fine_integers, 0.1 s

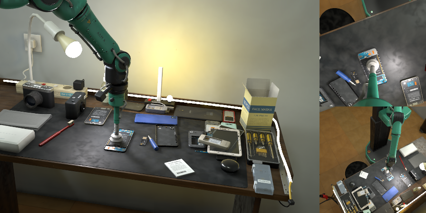R 475 -317 20, 0 0 -100, 24 97 0, 0. Camera -601 -605 646, 90 13 -41, 16 -99 5
47475,-31692,2043,-3785,-31180,44,0

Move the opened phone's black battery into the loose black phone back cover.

47377,-31631,860,-3791,-31210,62,0
